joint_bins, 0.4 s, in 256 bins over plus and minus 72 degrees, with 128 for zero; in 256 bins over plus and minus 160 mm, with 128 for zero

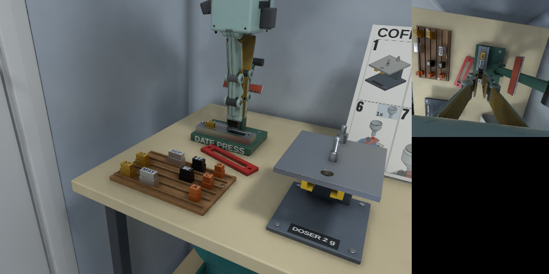R joints 49 55 81 0 44 130, 623 -694 91, 0 0 -100, 1 -100 0, 11. Torso joints 154. Camera 354 -97 324, 45 -79 -42, -86 -51 2

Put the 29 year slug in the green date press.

128 130 128 128 126 128 0 128
